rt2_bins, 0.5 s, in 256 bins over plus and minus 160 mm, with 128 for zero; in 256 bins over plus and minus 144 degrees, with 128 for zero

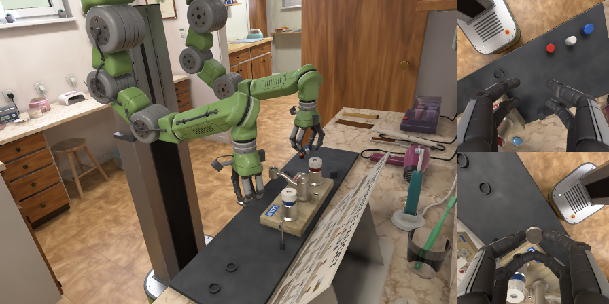R 431 -163 114, 0 -1 -100, -82 58 0, 23, tips 19 -17 146, 18 22 146, -18 6 142, -18 -4 142. L 445 230 97, 0 -1 -100, 48 88 -1, 42, tips 18 29 146, 18 -29 146, -18 -29 147, -18 29 146. Base. Camera 816 -739 593, -54 72 -43, 82 56 -10

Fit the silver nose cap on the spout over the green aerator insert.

0 136 220 157 128 128 94 238 128 128 128 128 128 128 128 128 128 128 128 128 105 168 100 128 128 119 171 128 128 128 128 128 128 128 128 128 128 128 128 128 128 128
